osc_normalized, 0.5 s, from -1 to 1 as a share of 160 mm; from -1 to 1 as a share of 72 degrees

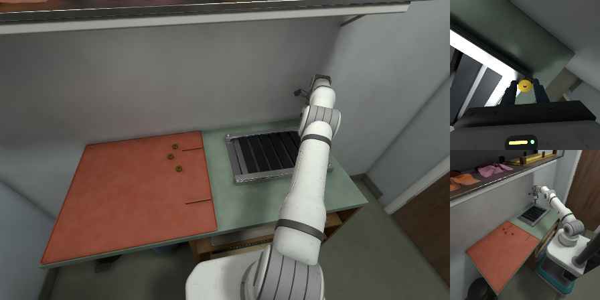R 697 -410 871, 0 0 -100, 62 -79 0, 34. Base. Camera 2 135 1519, 67 -13 -73, -19 -98 0

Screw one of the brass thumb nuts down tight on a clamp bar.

[0.004, 0.000, 0.004, -0.001, 0.000, 0.788, 0.38, 0.000, 0.000, 0.000]
